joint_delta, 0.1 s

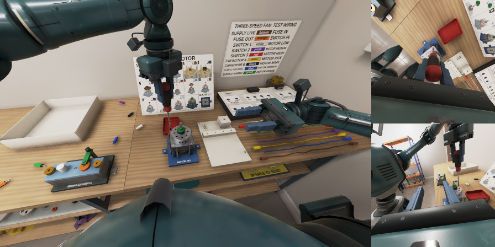R joints 91 92 -106 119 -1 63 -105, 326 -215 240, 0 100 0, 100 0 0, 48. L joints 111 11 -91 80 110 -96 -71, 454 -8 257, 0 0 -100, 62 -78 0, 29. Torso joints 382. Base. Head -10 45. Camera 109 -13 472, 70 -12 -71, -17 -99 0

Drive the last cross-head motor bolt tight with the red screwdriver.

L520503474505522519775471 B500500500 E500500
